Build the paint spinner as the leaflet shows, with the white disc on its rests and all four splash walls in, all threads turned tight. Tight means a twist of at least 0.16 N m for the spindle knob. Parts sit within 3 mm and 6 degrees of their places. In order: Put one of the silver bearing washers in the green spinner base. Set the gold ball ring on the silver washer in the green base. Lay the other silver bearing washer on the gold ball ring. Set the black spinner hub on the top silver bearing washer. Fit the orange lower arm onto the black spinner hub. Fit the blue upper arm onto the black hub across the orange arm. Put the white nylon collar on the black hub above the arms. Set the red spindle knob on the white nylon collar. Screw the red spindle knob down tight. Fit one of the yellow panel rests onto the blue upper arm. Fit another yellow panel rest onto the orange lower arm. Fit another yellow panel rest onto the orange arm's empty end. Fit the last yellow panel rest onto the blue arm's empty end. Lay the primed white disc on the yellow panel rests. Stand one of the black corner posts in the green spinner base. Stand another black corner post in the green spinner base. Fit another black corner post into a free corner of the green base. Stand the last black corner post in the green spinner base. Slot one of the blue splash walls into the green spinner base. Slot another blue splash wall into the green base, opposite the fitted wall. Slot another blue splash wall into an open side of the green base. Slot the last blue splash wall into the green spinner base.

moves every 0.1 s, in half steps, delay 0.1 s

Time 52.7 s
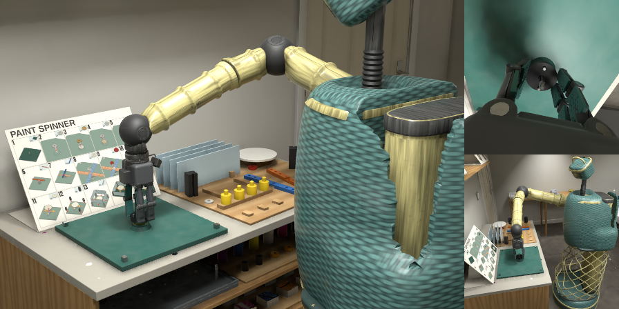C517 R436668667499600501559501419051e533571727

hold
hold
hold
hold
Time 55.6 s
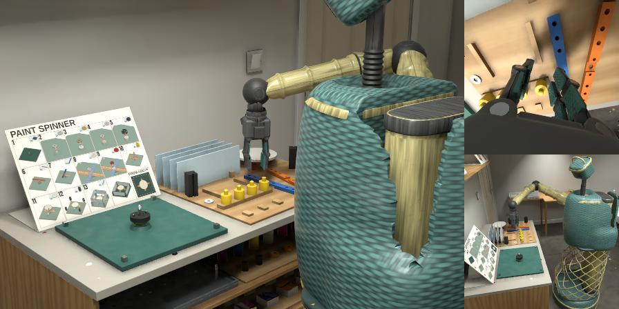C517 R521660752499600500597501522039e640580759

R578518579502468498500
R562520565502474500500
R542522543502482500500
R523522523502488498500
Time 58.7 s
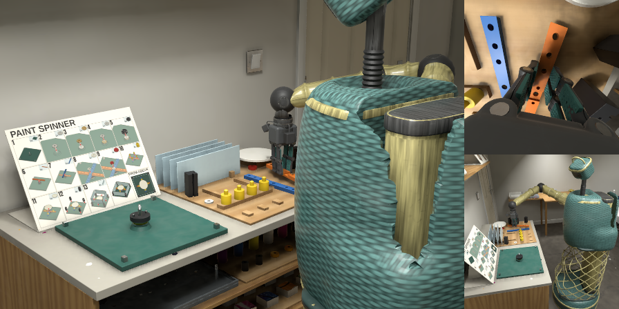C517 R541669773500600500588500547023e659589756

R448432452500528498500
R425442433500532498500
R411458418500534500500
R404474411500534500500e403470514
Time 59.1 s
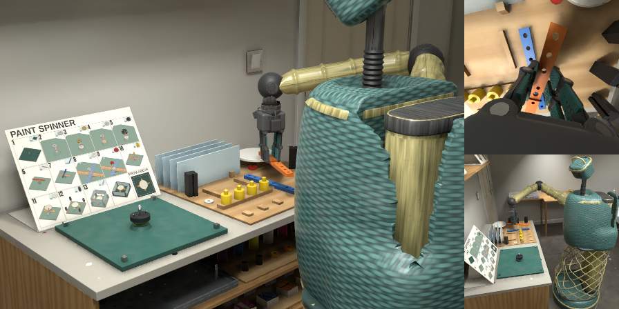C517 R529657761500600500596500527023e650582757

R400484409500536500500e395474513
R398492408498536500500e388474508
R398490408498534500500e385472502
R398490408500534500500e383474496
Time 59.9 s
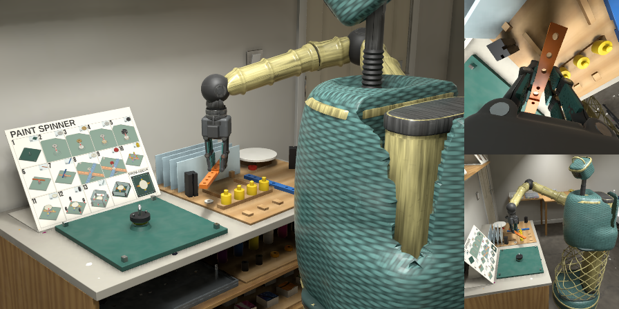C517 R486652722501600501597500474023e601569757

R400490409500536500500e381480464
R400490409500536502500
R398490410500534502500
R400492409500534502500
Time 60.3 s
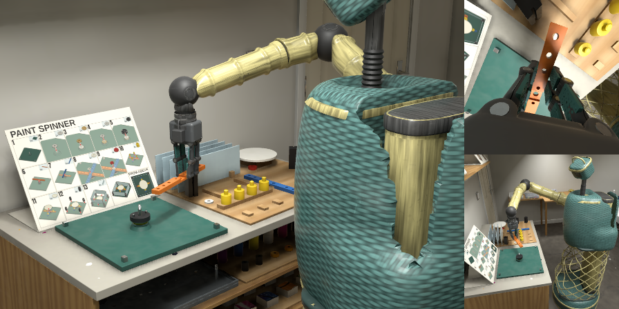C517 R464650702501600500586500450023e575565749

R402496411500534502500
R414502422500530502500
R428508436498526502500
R450514458498520502500
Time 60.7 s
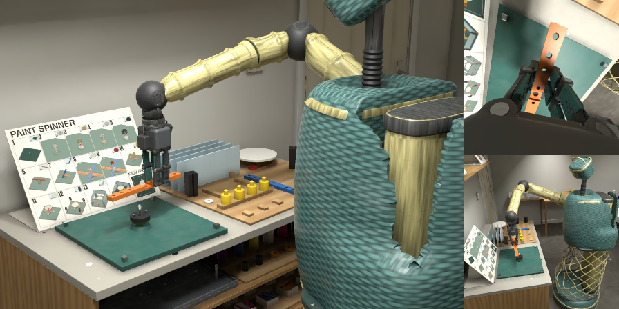C517 R445649684501600501572500431023e551562737

R471518477500512502500
R489512491
R498504498
hold
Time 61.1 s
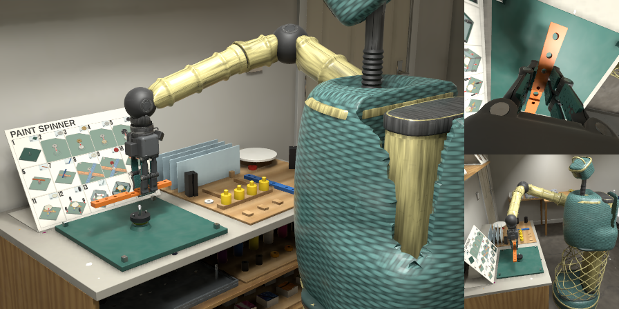C517 R439652680500600501567500425023e543563731

hold
hold
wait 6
R514504486498502502500
R525510471
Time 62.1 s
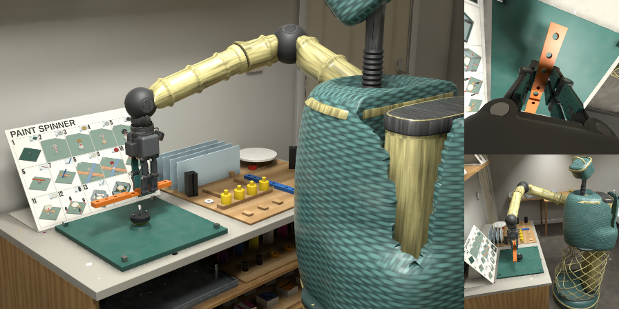C517 R439653680500600500567500425023e543563732

R525514471
R516518480
R507522491
R504520498
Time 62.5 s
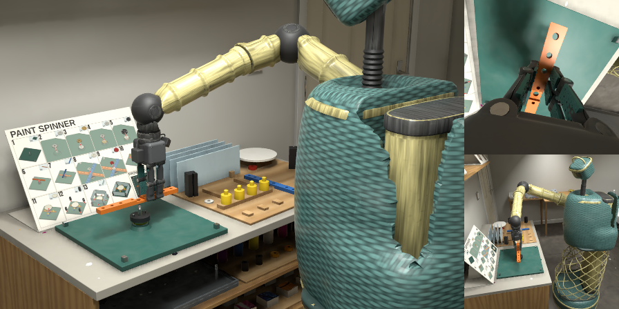C517 R444656674499600500566501425023e544563732

R502518500
R500518498
R500516498
R500512500
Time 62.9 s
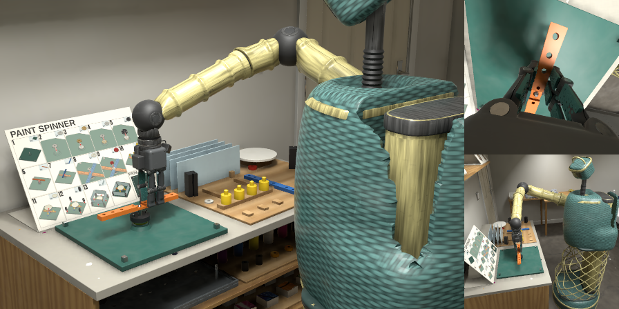C517 R444660674499600500566500425023e543565733

hold
hold
hold
R498508500
R498514500
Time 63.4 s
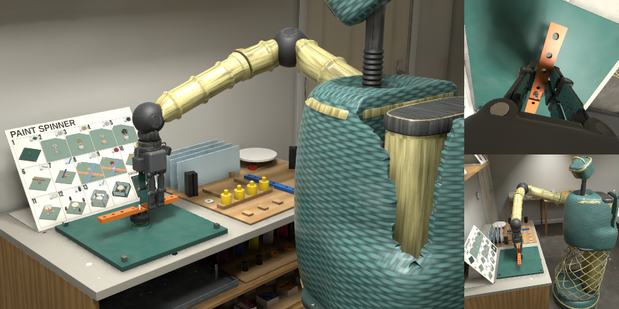C517 R444662674499600500566500425023e543566733

R500516500
R500514500
hold
R500502500
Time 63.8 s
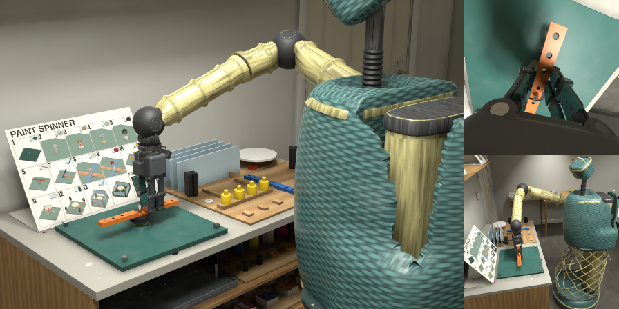C517 R444665674499600500566500425023e542568733

hold
hold
R500502500500500500516
hold
hold
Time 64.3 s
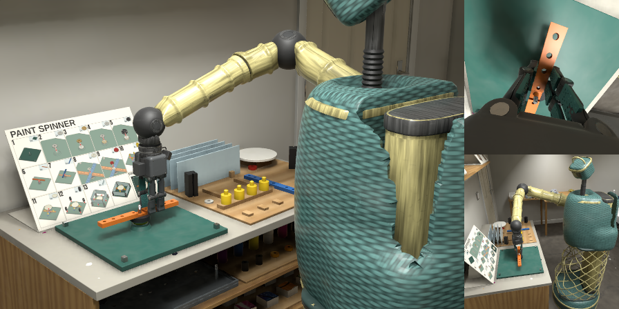C517 R444665674499600500566501425030e542568733

hold
hold
hold
R500482500
R502464504
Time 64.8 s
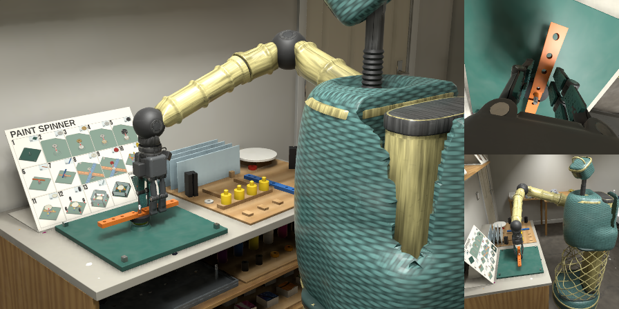C517 R444665674499600500566500425040e542568733

R516460518500494500500
R537468536500484500500
R560480563500470500500
R577490583500458500500
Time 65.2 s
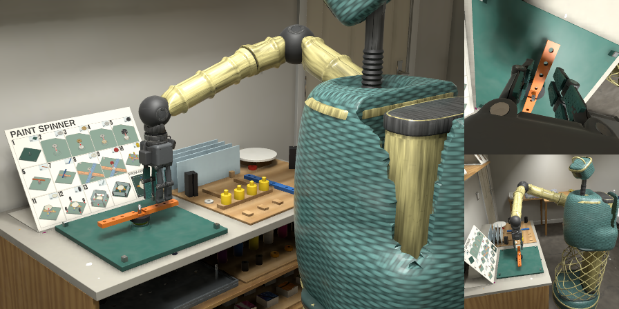C517 R449657680499600500572501431040e548564736

R586500592500452500500
R590504596500448500500
R592506595500446498500
R592506595502448498500
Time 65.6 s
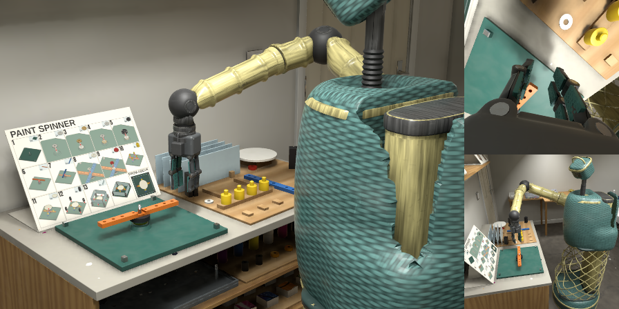C517 R468657700498600499592501461040e571567748

R593508597502448500500
R593508597500448500500e621528534
R593508597500448498500e620532528
R593508597502448498500e615530520
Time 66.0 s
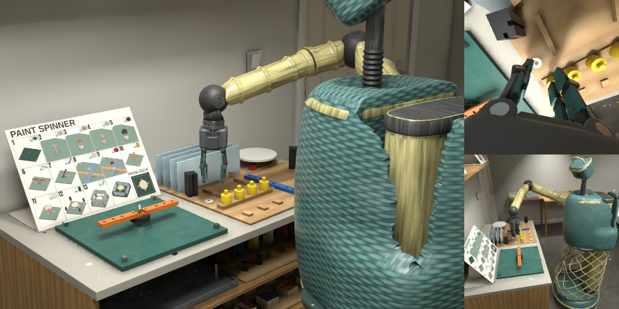C517 R488659721498600499600502500040e597571757

R591508598502448498500
R590508596502448498500
R590510594502448500500
R588512594502448500500
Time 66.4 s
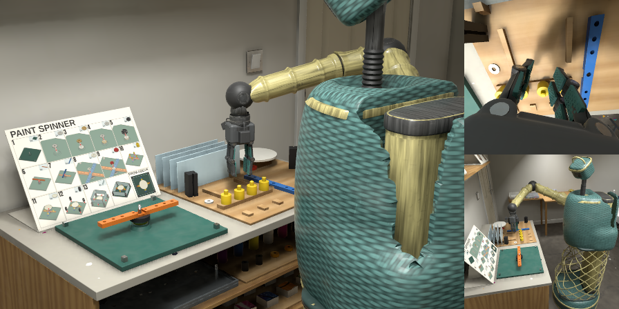C517 R508661742499600500592501538040e622578760

R577516583502454498500
R563520567502462498500e562526494
R542522543500472498500e542526497
R525522525500482500500
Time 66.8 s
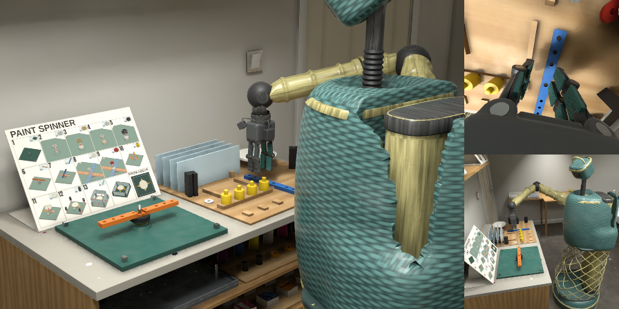C517 R524664758500600500576500565040e641583759

R509514511502492500500
hold
hold
hold
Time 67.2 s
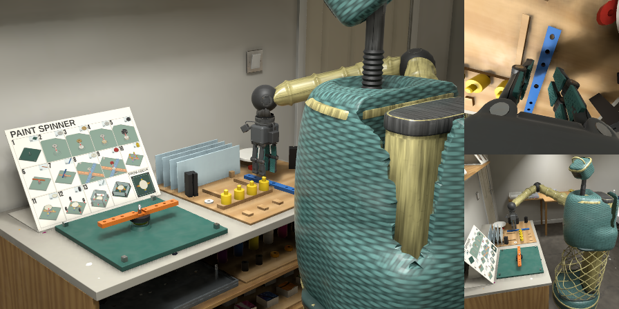C517 R526667760500600500572500570040e644585759

hold
hold
R498500498
hold
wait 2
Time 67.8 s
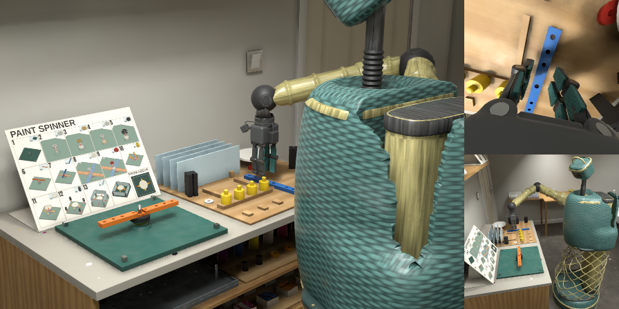C517 R526667760500600500572500569040e644585759

R500518498
R498534498
R498536498
R500528500
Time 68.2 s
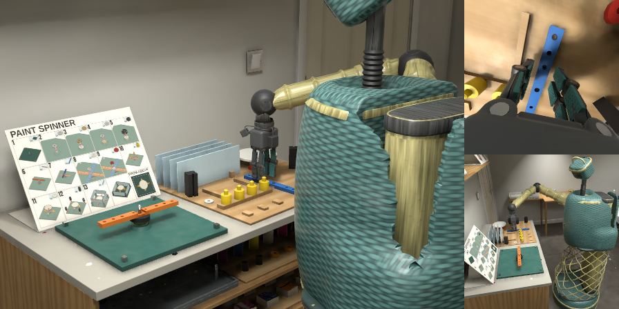C517 R526672760500600500572500569040e643587759

R502520500
R500514498
hold
hold
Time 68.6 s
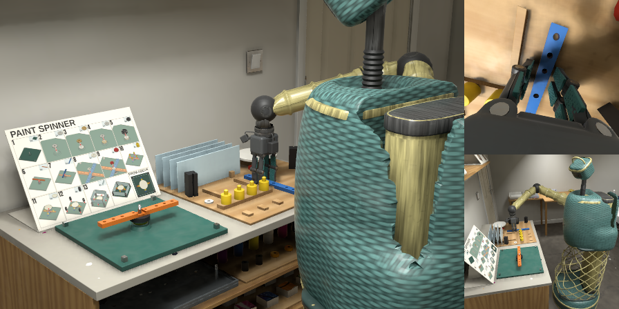C517 R526676760500600500572500569040e643588760

R500498500500500500474
hold
hold
hold
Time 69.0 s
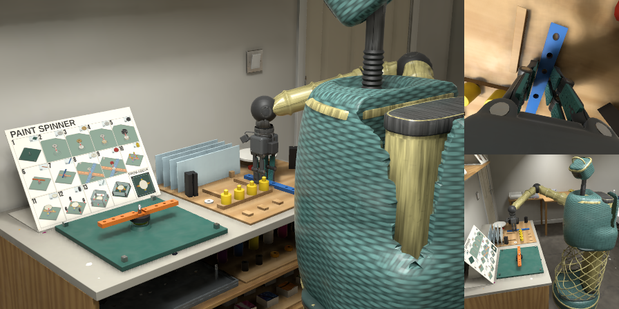C517 R526676760500600500572500569024e642588760

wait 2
R500488500
R500474498
R497458494
R490448487
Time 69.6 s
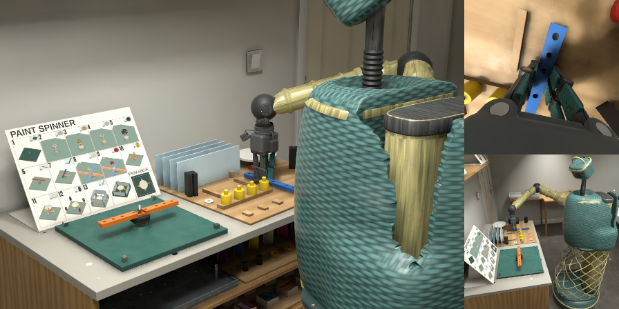C517 R526673760500600500572500569024e643587760

R474438467
R459432445e464468500
R440440419500502498500e438466504
R428456402e418466504
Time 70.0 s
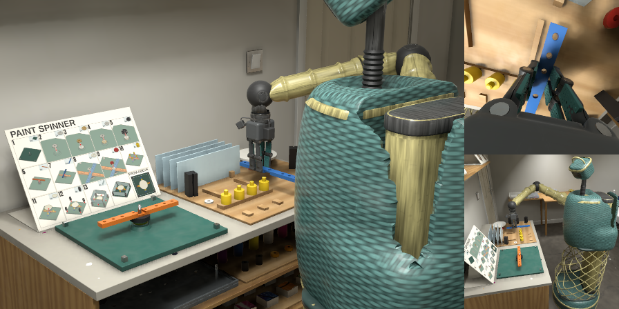C517 R521661754500600500572500569024e639581759

R423474395e406472504
R420486393e399478500
R416490393e389480496
R411490396498502502500
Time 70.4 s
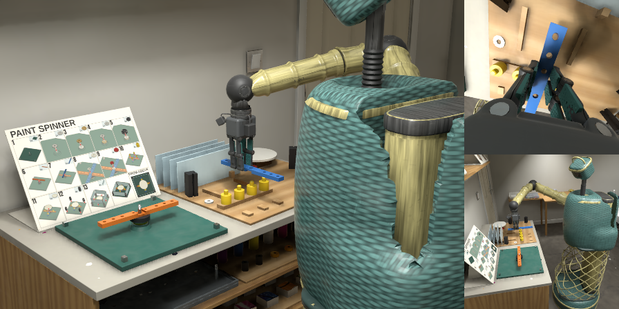C517 R505654732501600500573499569024e619575760

R405490401
R403492403
R400492409500500500500
R397492414e373494465
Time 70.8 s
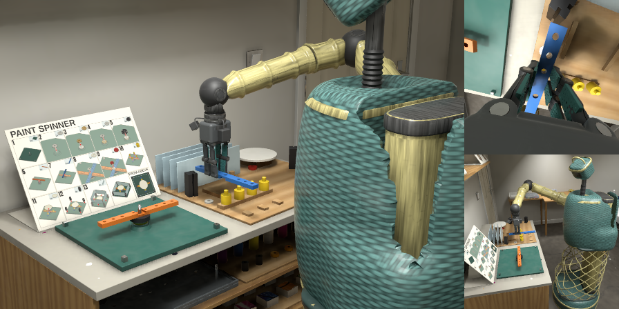C517 R485652710500600500573500568024e593570756

R393490418
R390490423498502502500
R386490427
R383490430500502502500
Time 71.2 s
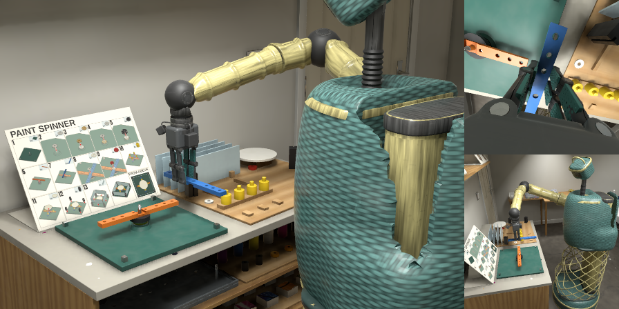C517 R462650692501600500574499567024e566569747

R381492434
R386496437
R399504446
R414508454
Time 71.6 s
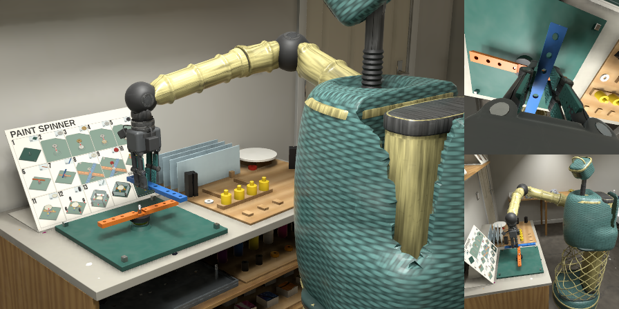C517 R437649678501600500574499567024e542570733

R440514469
R466518484500502502500
R487512496
hold
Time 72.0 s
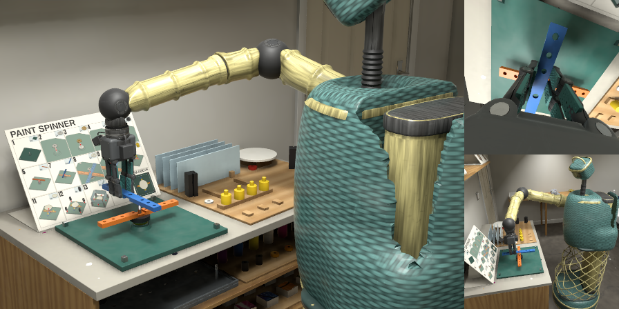C517 R424652670501600500575499566024e529573724

hold
hold
hold
hold
hold
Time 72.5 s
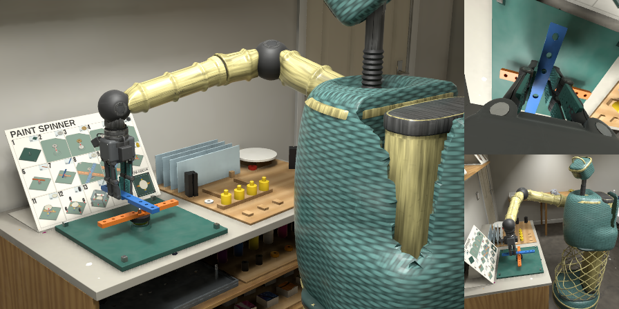C517 R423652670500600500575500566024e529574724

R500500502
hold
hold
hold
R516504512
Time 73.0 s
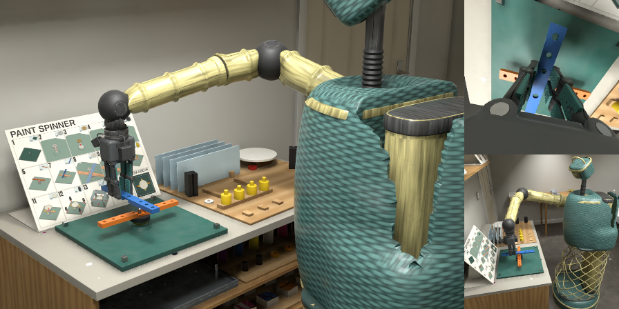C517 R423652670500600500575500566024e529574724

R529510525
R529514527
R520520518
R509524507
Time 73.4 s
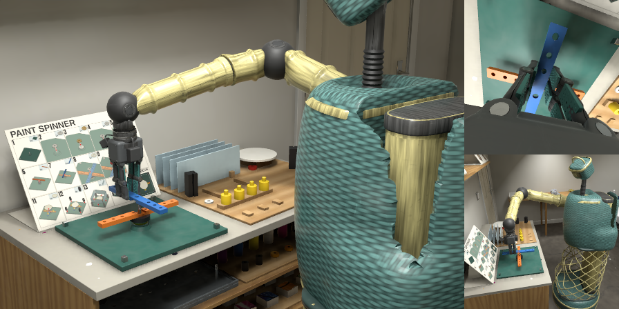C517 R429655675500600500575500566024e533574728

R502526500
R500524498
R500524500
R500522502
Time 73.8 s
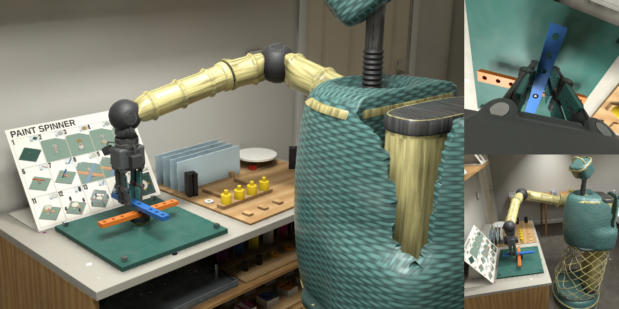C517 R429660675500600500575500566024e534577729

R500514502
R500508500
hold
hold
R500504498
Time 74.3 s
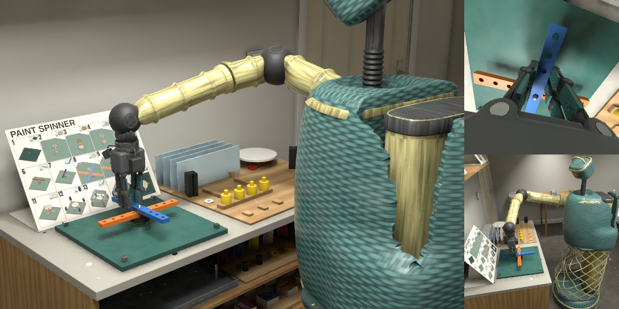C517 R429662675501600499575500566024e533579730

R500502498
R500502496
R501502494
R501504496
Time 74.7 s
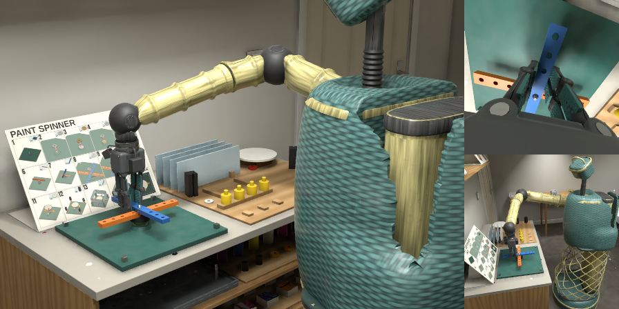C517 R429662675500600500575500566024e533578729

R500504500
hold
hold
hold
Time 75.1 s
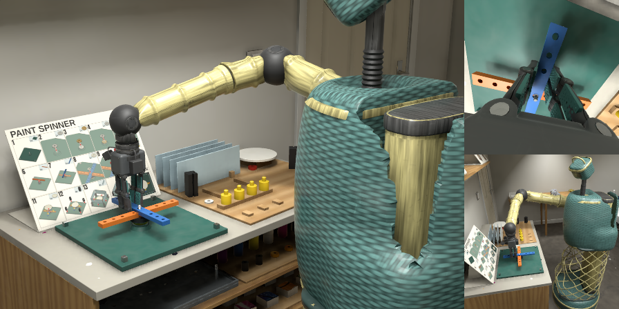C517 R429663675500600500575500566024e533579729

R500506500
R500514500
R500512500
hold
hold
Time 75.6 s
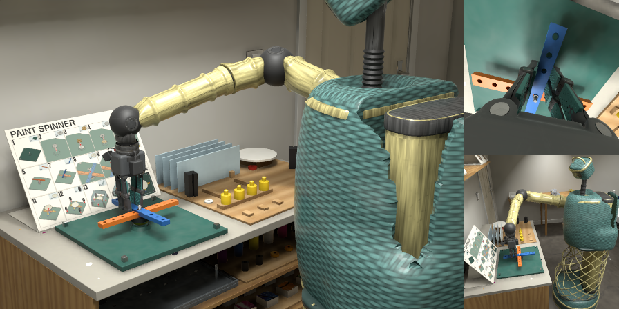C517 R429664675500600499575500566024e533579730

R500504498
R500492496
hold
hold
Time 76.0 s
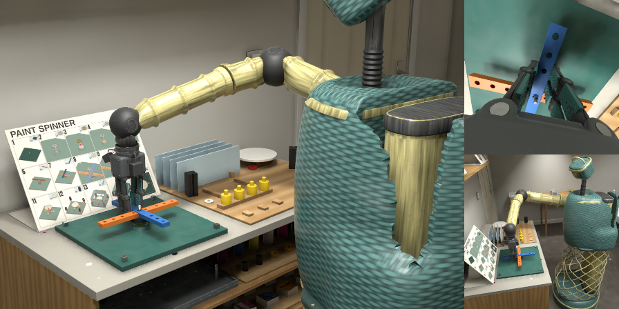C517 R429665675500600500575500566024e533579729

R498502498
R498504498
hold
hold
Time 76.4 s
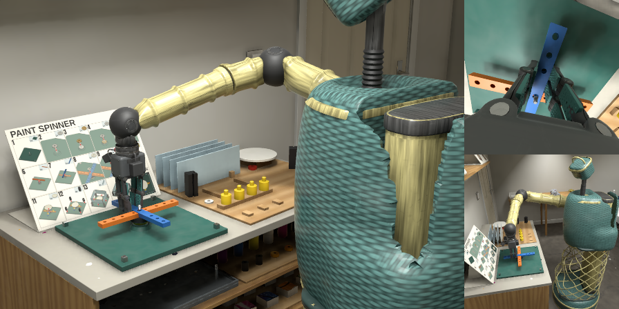C517 R429665675500600500575499566024e533579729

R500500498
hold
R500500498500500500516
hold
hold
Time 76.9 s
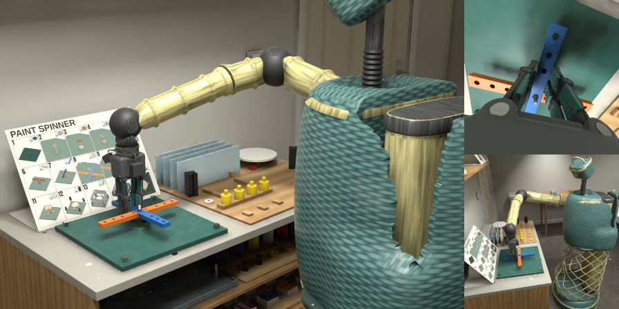C517 R429665674500600501575499567027e533579729

hold
hold
R500500502
hold
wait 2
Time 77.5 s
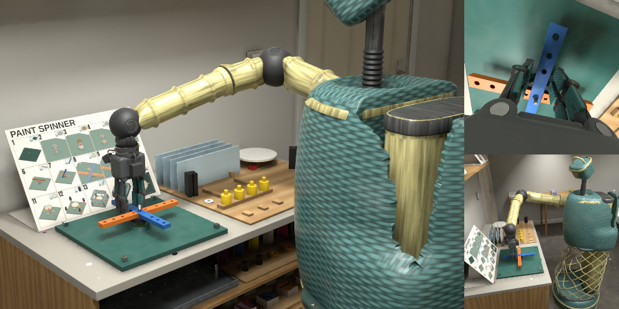C517 R429665674500600500575500566040e533580729

R500480500
R502462500500500500504
R513452508
R529454523
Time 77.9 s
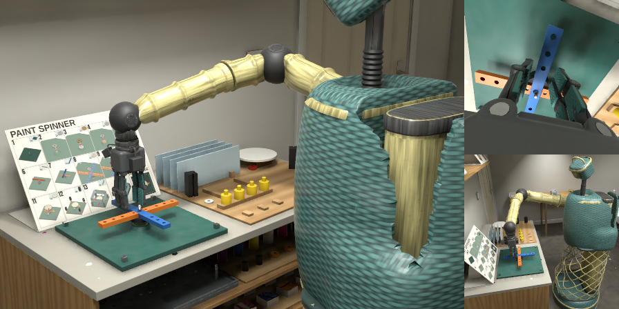C517 R430660675500600500575500566044e533577729

R554466546
R577482565500498500500
R592500577
R599512581498496498500
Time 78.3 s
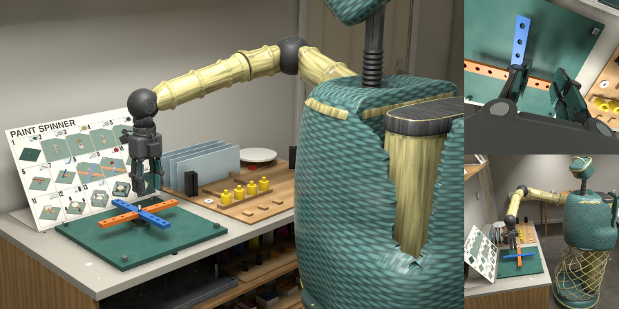C517 R443654686500600501574500567044e546573737

R599520583
R597524583500498498500
R597526581500498500500
R594528577500496500500
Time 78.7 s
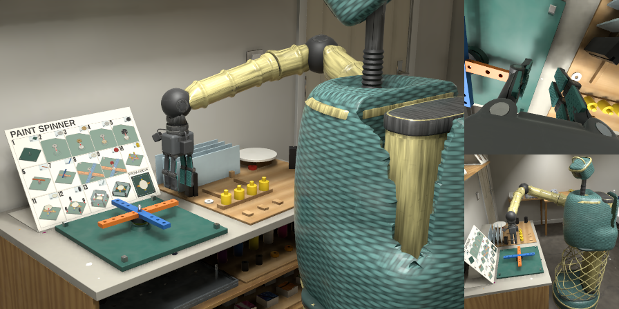C517 R464658703500600500573500568044e568574750

R583530568
R565530552
R542530533
R523526519
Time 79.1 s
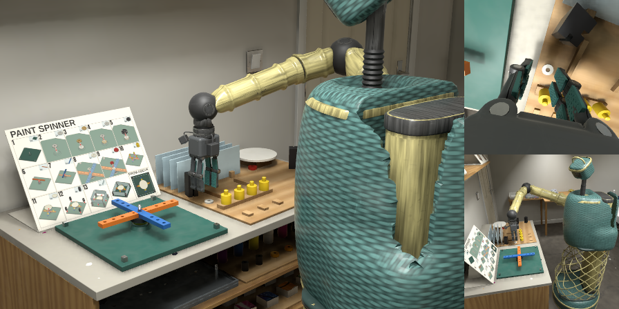C517 R480665717499600500572501569044e588577757

R509514509
R502504502
hold
hold
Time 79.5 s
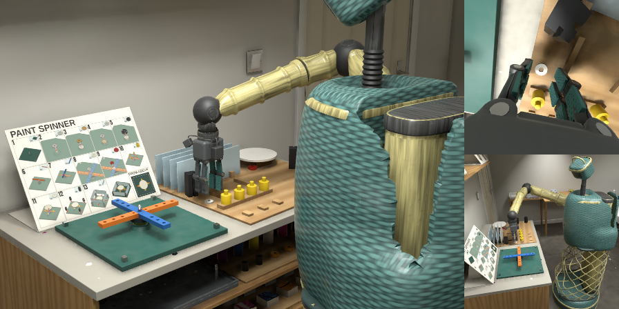C517 R482667718500600500572500569044e592578758

hold
R500500498500498500500
hold
hold
hold
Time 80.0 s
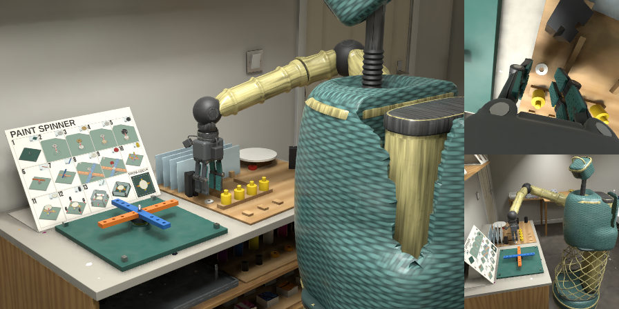C517 R482667718500600500571500570044e591578758

R498524500
R498544498
R500540498
R500520500
